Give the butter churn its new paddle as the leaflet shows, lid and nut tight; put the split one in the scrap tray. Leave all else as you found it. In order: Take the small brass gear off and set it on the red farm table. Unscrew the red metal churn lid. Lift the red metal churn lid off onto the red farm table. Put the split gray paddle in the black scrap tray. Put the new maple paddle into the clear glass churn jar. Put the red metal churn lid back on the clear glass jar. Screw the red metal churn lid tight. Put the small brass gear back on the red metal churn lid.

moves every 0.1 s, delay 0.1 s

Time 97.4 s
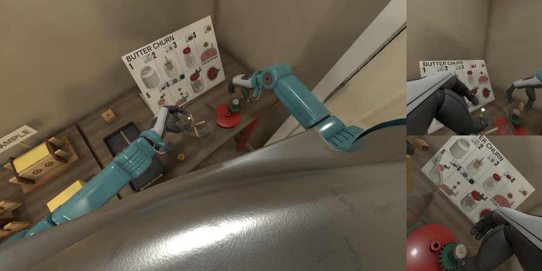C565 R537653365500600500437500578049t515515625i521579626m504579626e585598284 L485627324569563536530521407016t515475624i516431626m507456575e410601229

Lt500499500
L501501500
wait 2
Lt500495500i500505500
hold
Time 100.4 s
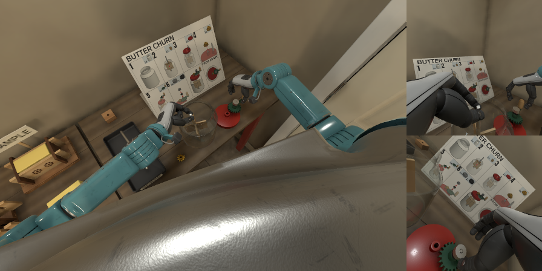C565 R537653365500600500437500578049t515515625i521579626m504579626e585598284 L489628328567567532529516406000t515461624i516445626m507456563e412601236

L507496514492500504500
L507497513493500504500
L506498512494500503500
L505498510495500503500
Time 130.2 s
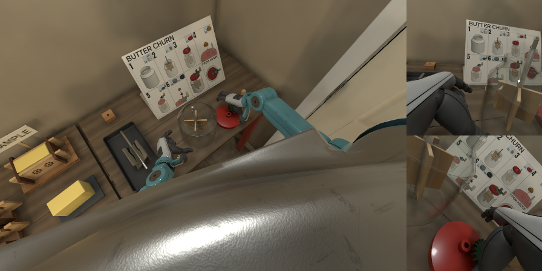C565 R531672357500600500438500578096t515464607i521630607m504630608e580603278 L476661318551567554573500431072t515512623i515395623m506457574e434609215

R501520499500501500500
R501517500
R500515500
R500513500
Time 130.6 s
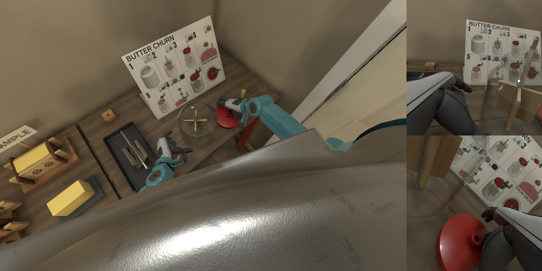C565 R532680356500600500439500579096t515464607i521630607m504630608e577603279 L476661318551567554573500431072t515512623i515395623m506457574e434609215

R500507500
R500502500
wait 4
Rt500504504i500496504m500496504
Rt500510508i500490508m500490508
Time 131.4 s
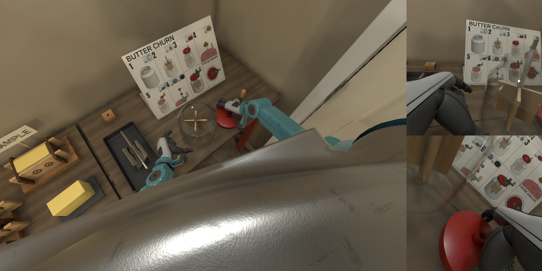C565 R532682356500600500439500579096t515464607i521630607m504630608e575604280 L476661318551567554573500431072t515512623i515395623m506457574e434609215

Rt500512509i500487510m500487510
Rt500510507i500487509m500487509
Rt500507505i500501499m500493505
Rt501503503i500496502m500499500
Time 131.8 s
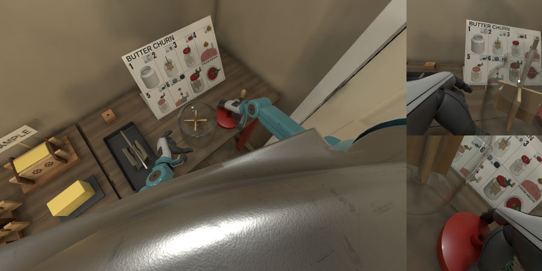C565 R531682357500600500439499579096t515474615i521621615m504619618e575604280 L476661318551567554573500431072t515512623i515395623m506457574e434609215

Rt501515506i499483506m500492500
Rt502536509i499466510m500483502
Rt504550509i499459509m500478503
Ri499462507
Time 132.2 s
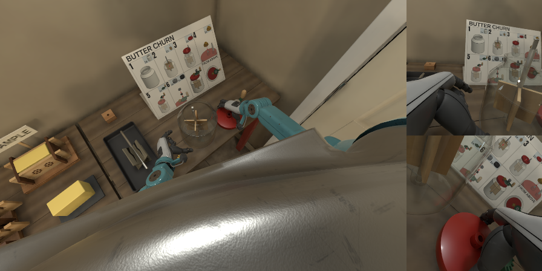C565 R531682357500600500439500579096t515479618i521617616m504616618e575604280 L476661318551567554573500431072t515512623i515395623m506457574e434609215

Rt504554506i499458508m501477504
R501501498t503553506m501476504
R501500498
R500497499i498456508m501474504
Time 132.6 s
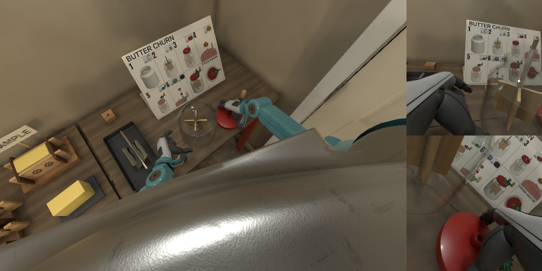C565 R532682356500600500439500579096t516483620i522618616m504617619e575603280 L476661318551567554573500431072t515512623i515395623m506457574e434609215

R500494500
R500492501
R500492501t500550505i498456508
hold
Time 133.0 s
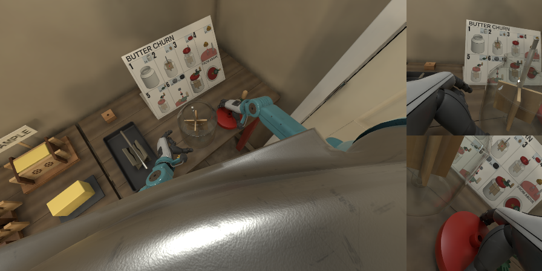C565 R532680356500600499439500579096t518482620i521618617m504616620e576603279 L476661318551567554573500431072t515512623i515395623m506457574e434609215

R499496501t498550505
hold
hold
hold
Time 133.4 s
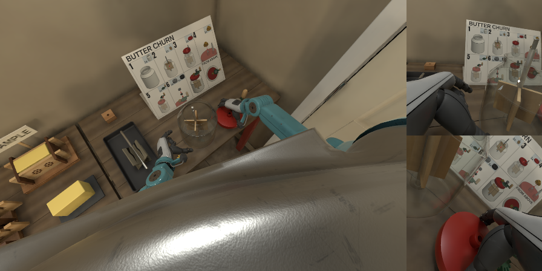C565 R532679356500600500439500579096t517482619i521617617m504615620e577603279 L476661318551567554573500431072t515512623i515395623m506457574e434609215

Rt498550505i499456507
hold
hold
hold
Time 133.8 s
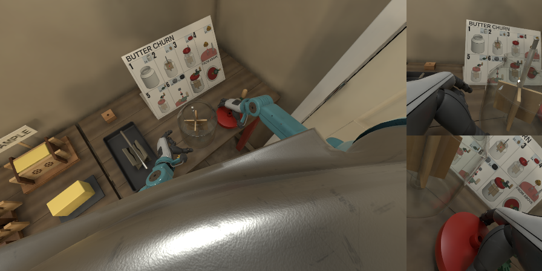C565 R531679356500600500439500579096t515481619i522617617m504615620e576603279 L476661318551567554573500431072t515512623i515395623m506457574e434609215

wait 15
Rt500549506i498455507m501476503
hold
hold
hold
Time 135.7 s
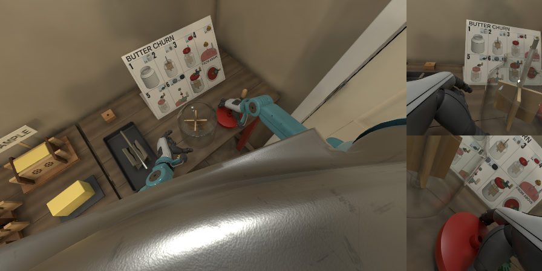C565 R531679356500600500439500579096t515481619i522616617m505615620e576603279 L476661318551567554573500431072t515512623i515395623m506457574e434609215

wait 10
Rt501549506
hold
hold
hold
hold
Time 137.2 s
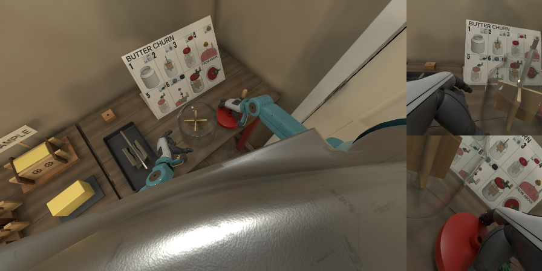C565 R531679356500600500439500579096t515480619i522615618m505614621e576603279 L476661318551567554573500431072t515512623i515395623m506457574e434609215

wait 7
Rt502549506
hold
hold
hold
hold
hold
hold
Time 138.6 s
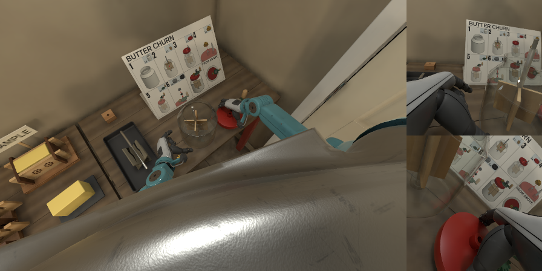C565 R531679356500600500439500579096t516479618i522615618m505613621e576603279 L476661318551567554573500431072t515512623i515395623m506457574e434609215

R501491500502500499500
R501483500503499498500
R501475500504498498500
R500468500504498498500
